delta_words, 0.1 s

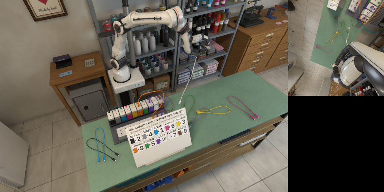R 346 519 869, 96 23 16, -24 97 -1, 0, tips 25 52 154, 26 80 156, 9 64 89, -14 61 79, -31 59 72. Base. Camera 1960, -5 73 69, 100 7 0

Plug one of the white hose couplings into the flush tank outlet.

R right 10 down 7 away 11 tipaway 14 cw 6t504522487i504481487m500500500r500500500l501499501 B500500500
